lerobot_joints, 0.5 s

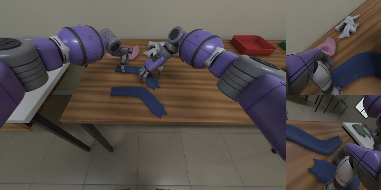R joints 106 16 -74 43 108 -78 -89, 621 -47 29, 10 3 -99, -32 95 0, 70, tips 15 5 125, 21 89 126, 4 89 125, -13 90 121. L joints 116 20 -100 56 68 -46 42, 727 106 30, 0 0 -100, -99 11 0, 69, tips 15 -5 125, 21 -89 126, 4 -89 125, -13 -90 122. Torso joints 343. Base. Head 0 52. Camera 185 0 436, 62 0 -78, 0 -100 0
{"right_j1.pos": 106.4, "right_j2.pos": 15.5, "right_j3.pos": -74.0, "right_j4.pos": 43.2, "right_j5.pos": 107.8, "right_j6.pos": -78.0, "right_j7.pos": -89.4, "right_grip.pos": 72, "right_thumb_x.pos": 15.0, "right_thumb_y.pos": 4.5, "right_thumb_z.pos": 124.5, "right_index_x.pos": 21.3, "right_index_y.pos": 88.8, "right_index_z.pos": 125.7, "right_middle_x.pos": 3.6, "right_middle_y.pos": 89.4, "right_middle_z.pos": 125.2, "right_ring_x.pos": -12.9, "right_ring_y.pos": 90.0, "right_ring_z.pos": 121.4, "left_j1.pos": 116.3, "left_j2.pos": 20.2, "left_j3.pos": -100.3, "left_j4.pos": 56.0, "left_j5.pos": 67.9, "left_j6.pos": -46.2, "left_j7.pos": 41.7, "left_grip.pos": 72, "left_thumb_x.pos": 15.0, "left_thumb_y.pos": -4.6, "left_thumb_z.pos": 124.8, "left_index_x.pos": 21.5, "left_index_y.pos": -88.8, "left_index_z.pos": 125.7, "left_middle_x.pos": 4.1, "left_middle_y.pos": -88.7, "left_middle_z.pos": 125.1, "left_ring_x.pos": -12.5, "left_ring_y.pos": -89.6, "left_ring_z.pos": 121.6, "t1.pos": 343.3, "forward.pos": 0.0, "left.pos": 0.0, "turn_left.pos": 0.0, "pan.pos": 0.0, "tilt.pos": 51.7}

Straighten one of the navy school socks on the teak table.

{"right_j1.pos": 106.0, "right_j2.pos": 15.2, "right_j3.pos": -73.9, "right_j4.pos": 42.6, "right_j5.pos": 107.6, "right_j6.pos": -77.7, "right_j7.pos": -90.0, "right_grip.pos": 73, "right_thumb_x.pos": 15.0, "right_thumb_y.pos": 5.2, "right_thumb_z.pos": 124.5, "right_index_x.pos": 21.3, "right_index_y.pos": 89.0, "right_index_z.pos": 125.7, "right_middle_x.pos": 3.6, "right_middle_y.pos": 89.0, "right_middle_z.pos": 125.2, "right_ring_x.pos": -12.9, "right_ring_y.pos": 89.6, "right_ring_z.pos": 121.4, "left_j1.pos": 116.5, "left_j2.pos": 19.7, "left_j3.pos": -102.0, "left_j4.pos": 55.2, "left_j5.pos": 68.9, "left_j6.pos": -45.0, "left_j7.pos": 41.8, "left_grip.pos": 72, "left_thumb_x.pos": 15.1, "left_thumb_y.pos": -4.9, "left_thumb_z.pos": 124.8, "left_index_x.pos": 21.5, "left_index_y.pos": -89.0, "left_index_z.pos": 125.7, "left_middle_x.pos": 4.1, "left_middle_y.pos": -88.9, "left_middle_z.pos": 125.1, "left_ring_x.pos": -12.5, "left_ring_y.pos": -89.3, "left_ring_z.pos": 121.6, "t1.pos": 343.0, "forward.pos": 0.0, "left.pos": -0.1, "turn_left.pos": 0.0, "pan.pos": -0.1, "tilt.pos": 51.7}
